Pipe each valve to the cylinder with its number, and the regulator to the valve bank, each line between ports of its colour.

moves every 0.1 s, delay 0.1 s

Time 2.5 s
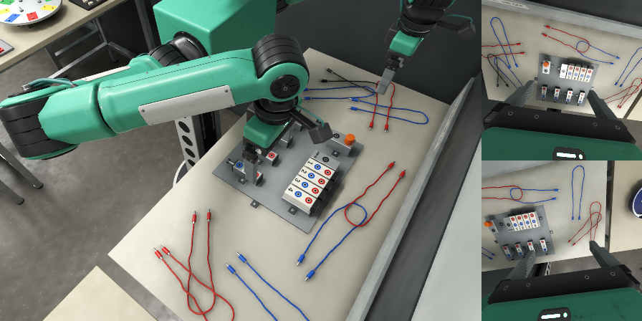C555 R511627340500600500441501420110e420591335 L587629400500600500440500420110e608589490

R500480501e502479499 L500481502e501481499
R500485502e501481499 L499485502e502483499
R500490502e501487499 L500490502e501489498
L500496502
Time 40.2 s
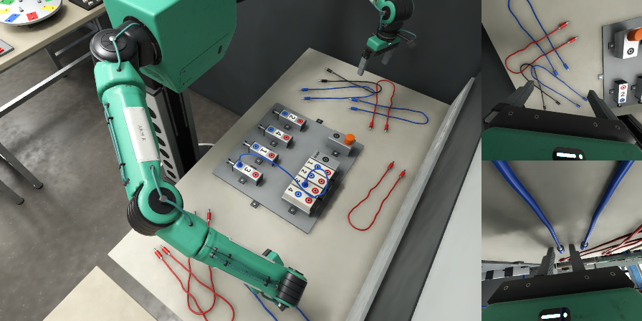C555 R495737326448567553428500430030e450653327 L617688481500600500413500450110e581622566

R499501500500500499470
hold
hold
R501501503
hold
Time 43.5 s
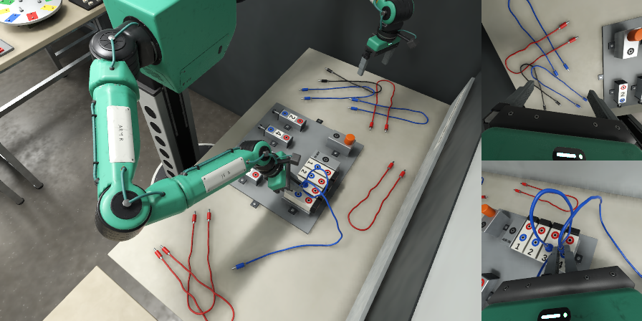C555 R542714372567574492488500401011e436646322 L617688481500600500413500450110e581621566

hold
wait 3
R498499499
hold
hold
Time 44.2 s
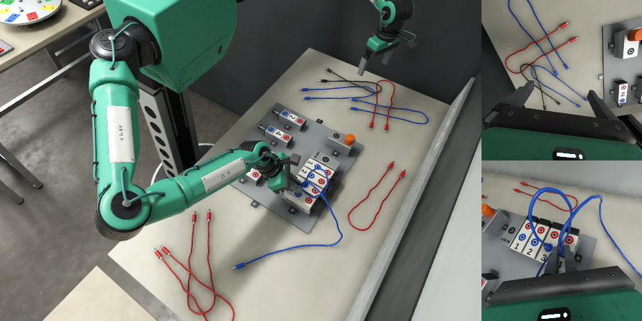C555 R542714372566574492488500401011e435646322 L617688481500600500413500450110e581621566

R499500500
hold
R498503501
R498505501
R498505500
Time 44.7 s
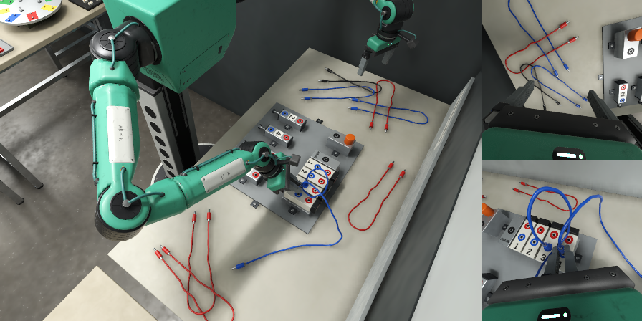C555 R542715372566574492488500401011e435646322 L617688481500600500413500450110e581621566

R499504499
R499504500
R498503500
R498502500
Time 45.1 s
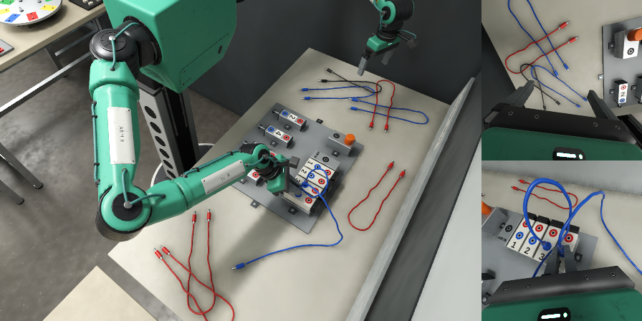C555 R542717372566574492488500401011e435648322 L617688481500600500413500450110e581621566

R499502500
R499501500
hold
hold
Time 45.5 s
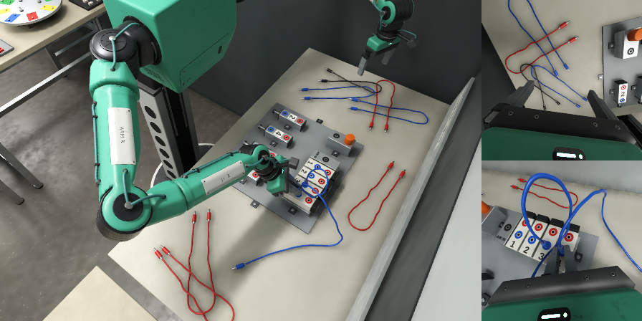C555 R542718372567574492488500401011e435649322 L617688481500600500413500450110e581621566

R499504500
R499508500
R499510500
R499511500
R499514499501500504500
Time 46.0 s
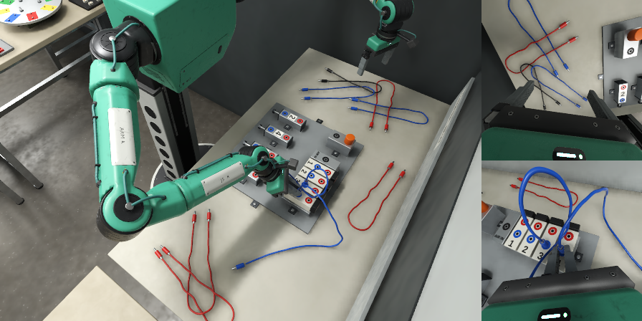C555 R542720372567574492488500401011e435650323 L617688481500600500413500450110e581621566

R500515499501500506500e511497501
R499513499500500500500e503505502
R498513500500500494500e493513502
R498513499501500498500e498508502
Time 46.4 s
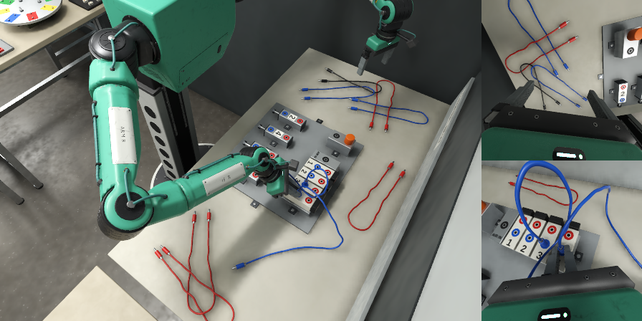C555 R542721372567573492488500401011e435651323 L617688481500600500413500450110e581621566

R498512500501500506500e508499501
Re510498501
hold
hold
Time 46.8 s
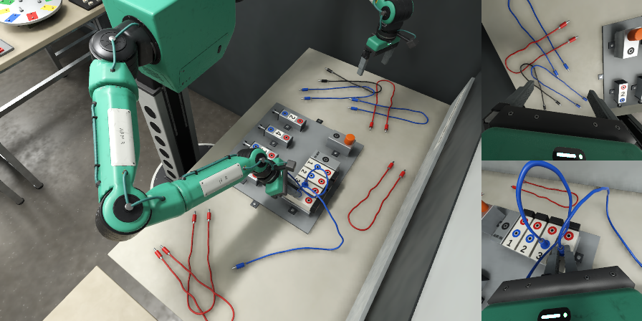C555 R542721372569572492489500401011e435651323 L617688481500600500413500450110e581621566

hold
hold
hold
hold
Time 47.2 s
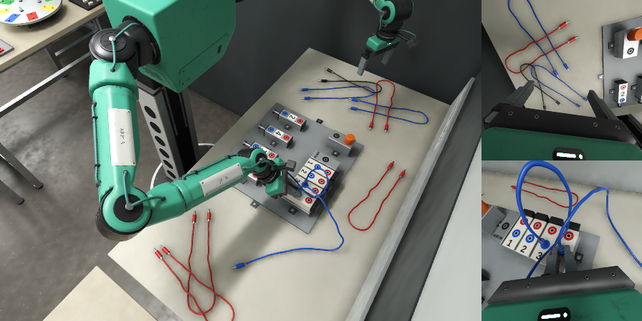C555 R542721372569572492489500401011e435651323 L617688481500600500413500450110e581621566

R498508500
R498504500
R498501500
R498499500
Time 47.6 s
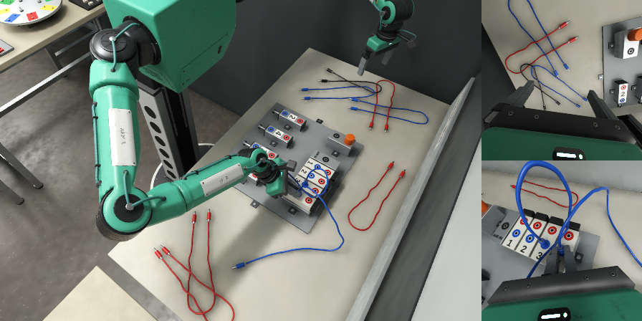C555 R542721372568573492489500401011e435651323 L617688481500600500413500450110e581622566

R498498500
hold
hold
hold
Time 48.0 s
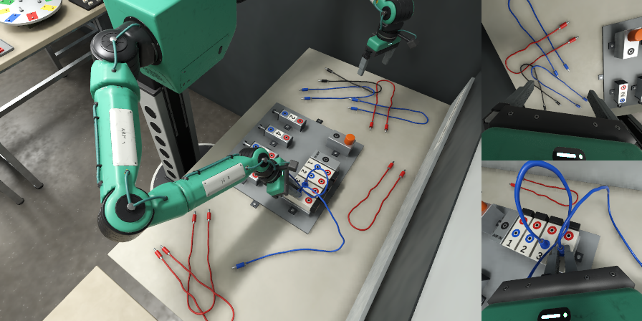C555 R542721372567574492489500401011e435650323 L618688481500600500413500450110e581622566

R498498500500500501510
R498498500500500501509
hold
hold
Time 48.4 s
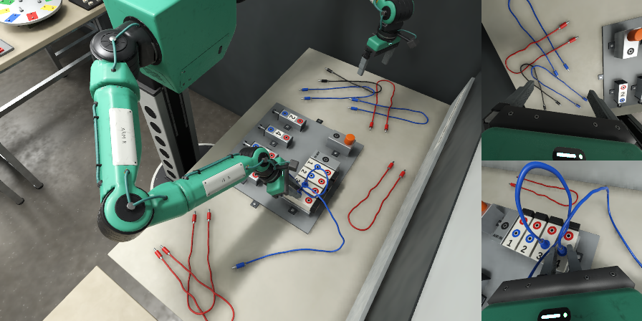C555 R542721372566574492489500401021e436650323 L617688481500600500413500450110e581621566

hold
hold
R491490501
R483479502
R478468502500500502500
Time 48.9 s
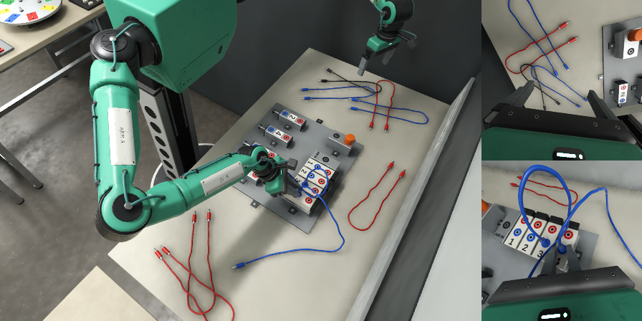C555 R540718372566575492488500401020e435649322 L618688480500600500413500450110e581621566

R477460501501500506500e489468493
R483454498502500513500e500455494
R489455494502499520500e511448497
R489469486502496525500
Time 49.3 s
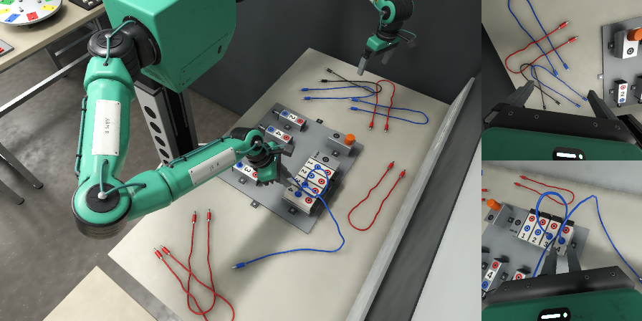C555 R531701372556583494489500401020e430636320 L617688481500600500413500450110e581621566

R486486477501493527504
R483496469501492528500
R481498464501492528504
R481499463500493527500
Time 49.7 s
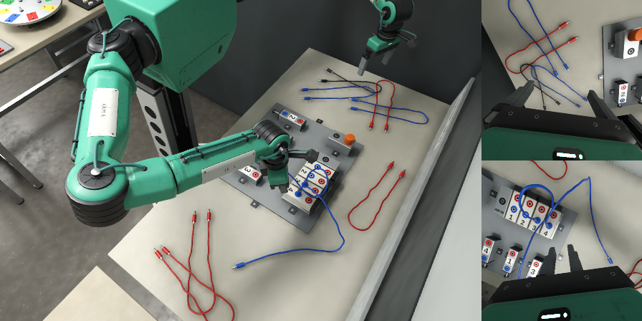C555 R525696361519598500499500400027e434621320 L617688481500600500413500450110e581621566

R481499463499493527504
R481499462497492528500
R481501462496492528500e529494508
R482508464496492528500e536497511
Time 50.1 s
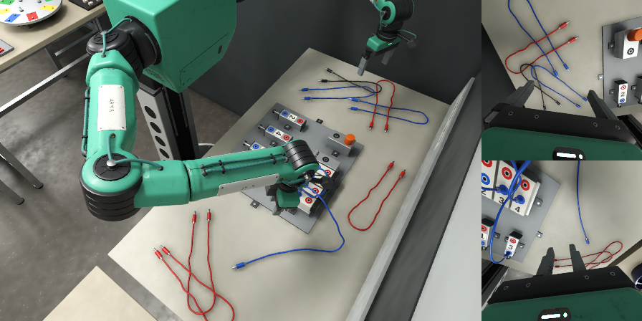C555 R517695345479598498510501401031e441618321 L617688481500600500413500450110e581621566

R483516466495492528503
R486530470493492527500
R488541475493492525500
R490547480493493523500
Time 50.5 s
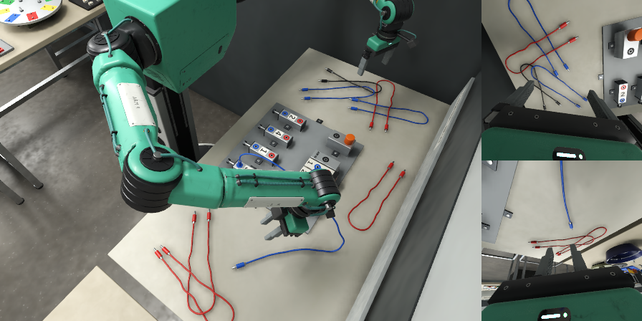C555 R511705332442581488521501402034e456620326 L617688481500600500413500450110e581621566

R492546483493494521500
R494538488493494517500e535532524
R495526492495495511500
R497514496497497505500
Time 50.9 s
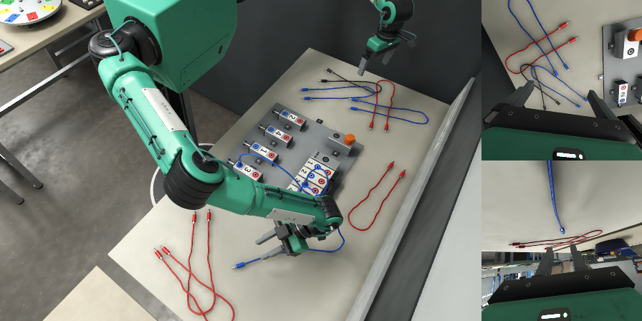C555 R508722325423560477529501404034e472634335 L618688480500600500413500450110e581621567

hold
R498500499499500500500
hold
R498501499500500500497
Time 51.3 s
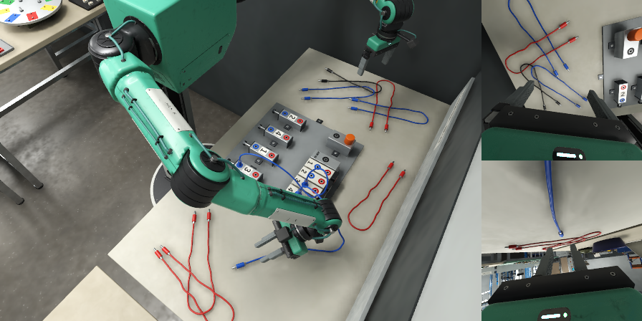C555 R508724325422557475530500405034e475637337 L617688481500600500413500450110e581621567

R491504497
R482509494
R474513491
R471515491500500499497
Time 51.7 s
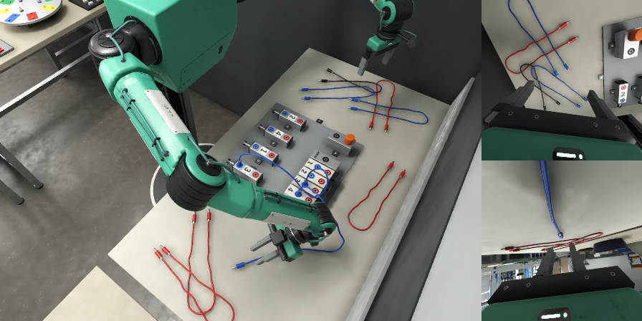C555 R503727323422557475531500405031e473638335 L618688481500600500413500450110e581621567

R475516492
R482517495
R491516497e503508503
R496514499e507510505
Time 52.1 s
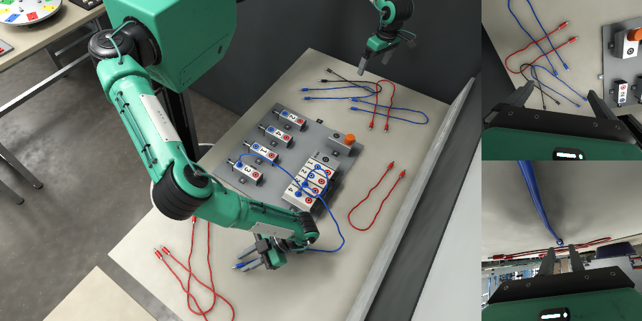C555 R494734320422558475530500405028e466641332 L617688481500600500413500450110e581621567

R499507500
R499502501500499500500
hold
hold
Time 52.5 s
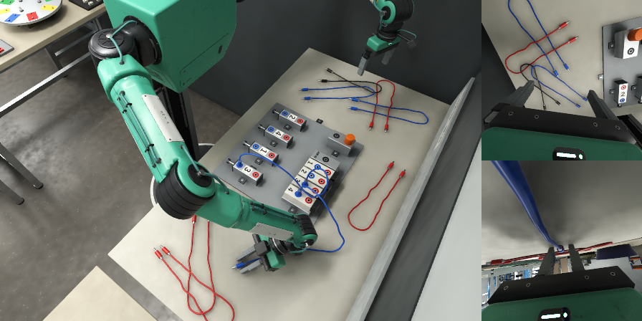C555 R494737320422557475531500405028e467642333 L617688481500600500413500450110e581621566

R499501500500500499472
hold
hold
hold
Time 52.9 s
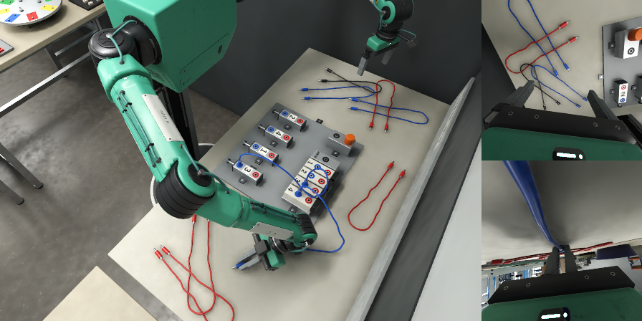C555 R494737320422557475531500405011e467643333 L617688481500600500413500450110e581621566

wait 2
R499489500500500499500
R499476502500501497500
R501461512502503492500
R502455522504506488500e476466485
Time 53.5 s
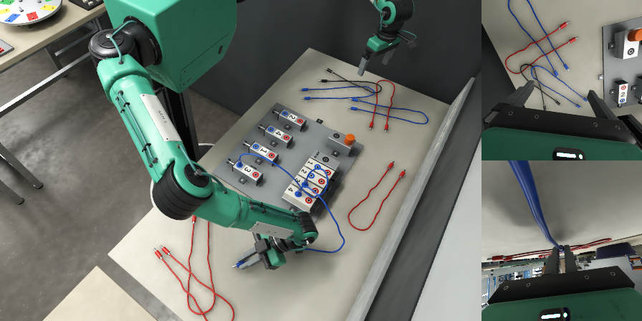C555 R494732320423559475531500405011e465639331 L618688480500600500413500450110e581621566

R504450529505508484500e470463484
R505451532506508482500e466467486
R506450533505509480500e465471488
R507450534505510480500
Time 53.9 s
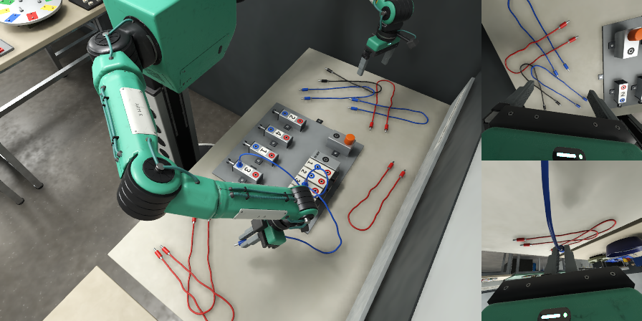C555 R496713332437576486522500402011e452624324 L617688481500600500413500450110e581622567

R508457540504512481500
R509465547503515483500
R512478554501519486500e496491500
R513490559500522490500e511497503
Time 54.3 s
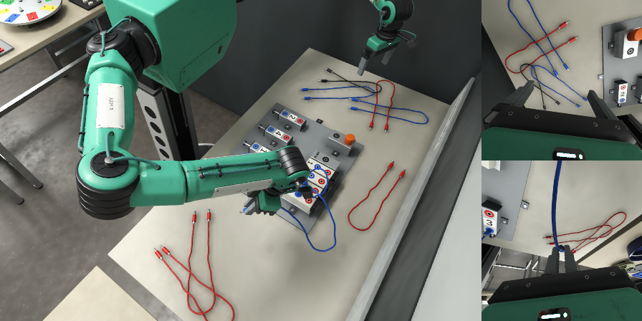C555 R500694348459591498504500400011e439615321 L617688481500600500413500450110e581621566

R514497562500523492500e519498505
R514500562500523492500
R514500561499523492500
R513500560498524492500
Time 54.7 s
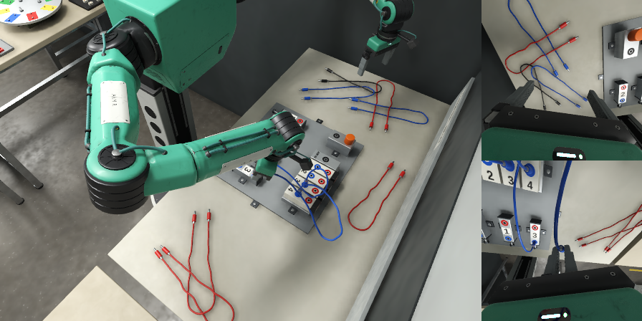C555 R507692374473596507472499404011e445613323 L618688481500600500413500450110e581621566

R513500560497524492500
R513501559497523493500e540494518
R513501559496523493500
R513501558495523493500
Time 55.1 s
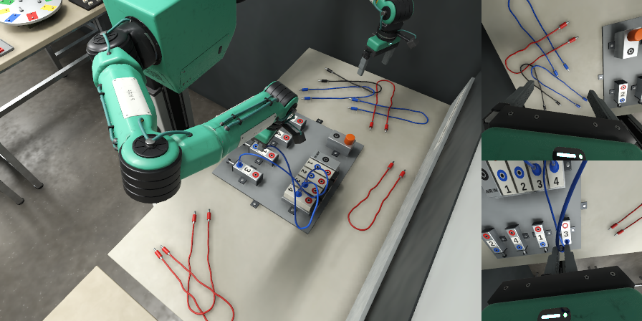C555 R513692399487599509441500419011e460612328 L617688481500600500413500450110e581621566

R512504557492522492500
R512508554489520491500
R510516548484517488500
R509522540480513486500
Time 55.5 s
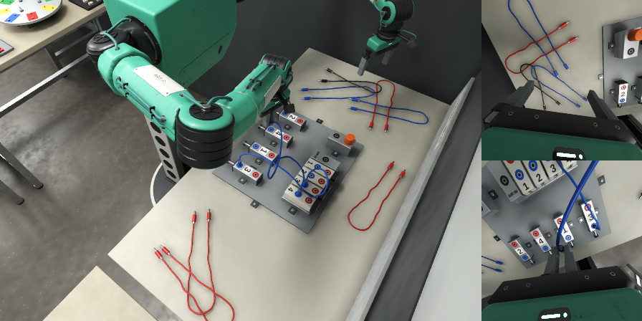C555 R520694423500600498418499442011e483609344 L617688481500600500413500450110e581621566

R507525533477510486500e556498580
R506527527476508486500e548515579
R505530523478506488500e536543564
R503532519482505491500e523563546 Le501498498
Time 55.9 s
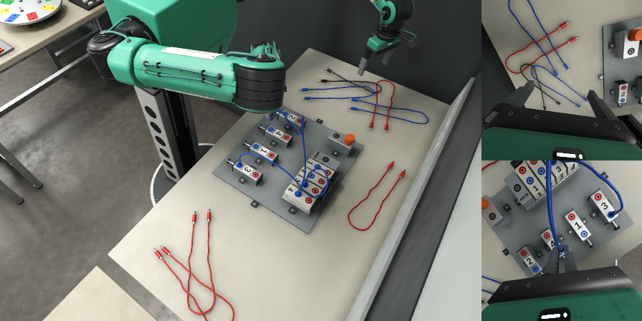C555 R524705438517592464410500456011e508610376 L618688481500600500413500450110e581621566

R501530511489503494500e510560525
R499524504e501543506
R498514500499500499500e498524498
Re499509499 Le501504499
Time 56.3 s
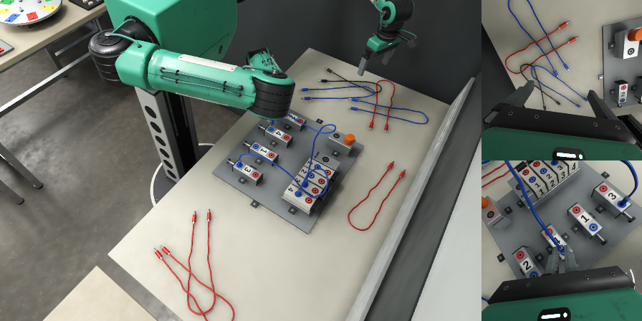C555 R526717444523582448408501460011e514632389 L618688481500600500413500450110e581621566

hold
hold
hold
hold
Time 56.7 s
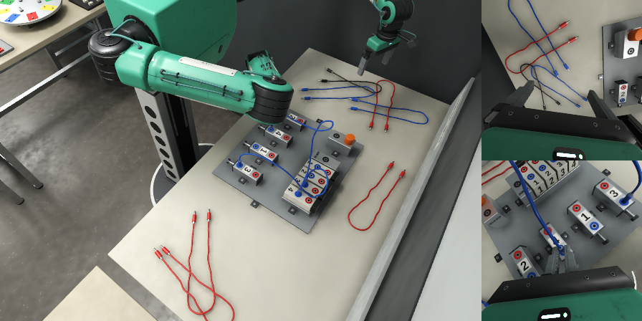C555 R526719444523582448408501460011e513635389 L617688481500600500413500450110e581621566

hold
hold
R498502501
R497505501
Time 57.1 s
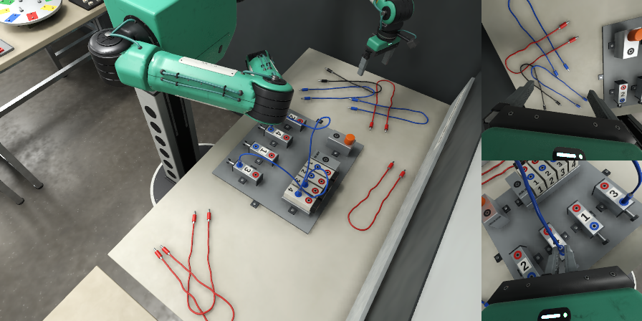C555 R526719444523582448408501460011e513635388 L617688481500600500413500450110e581621566

R497505501e499509499
R498504500e498512498
R499504499e497514496
R499503500e497513496
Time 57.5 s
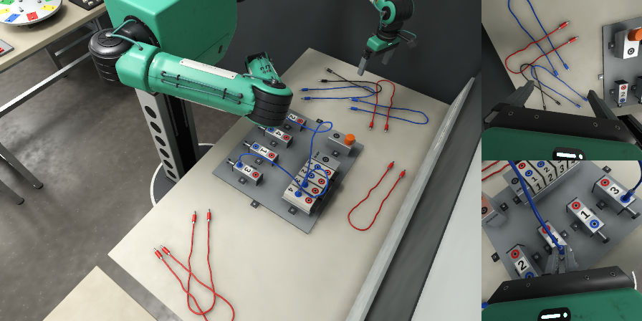C555 R525721444523582448408500460011e513638388 L617688481500600500413500450110e581622566

R499502500e498509498
R499502500
hold
hold
